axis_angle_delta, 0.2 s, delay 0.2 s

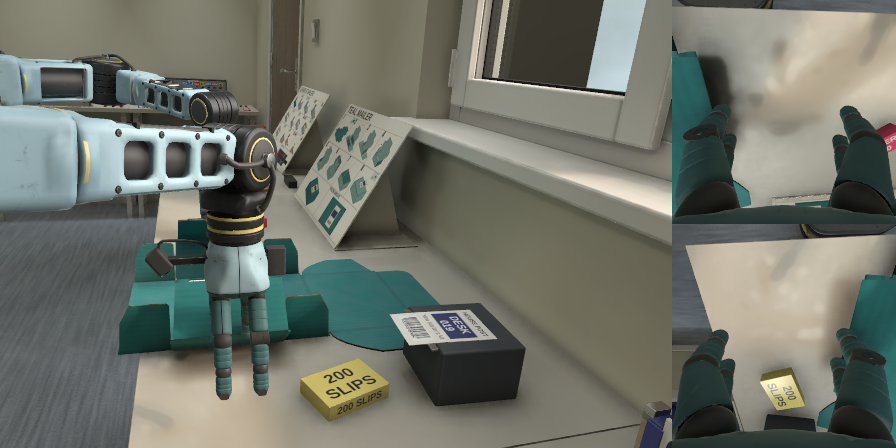R 480 -244 70, 0 -7 -100, -2 100 -7, 112, tips 19 -66 131, 19 63 132, -19 63 132, -19 -66 131. L 468 240 66, -1 7 -100, -3 100 7, 112, tips 19 66 131, 19 -64 132, -19 -64 132, -19 66 131. Base. Camera 447 -764 397, 24 92 -31, 97 -24 6

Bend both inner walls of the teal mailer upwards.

right position: -0.3 1.4 0.5; rotation: 0.59 0.24 -0.77 0.6; thumb: 0.0 0.0 0.0; index: 0.0 0.7 -0.3; middle: 0.0 0.8 -0.3; ring: 0.0 0.0 0.0
left position: 0.2 -0.8 0.5; rotation: -0.16 0.00 -0.99 0.6; index: 0.0 -0.6 -0.2; middle: 0.0 -0.5 -0.2; ring: 0.0 0.1 0.0
base: 0.0 0.0 0.0
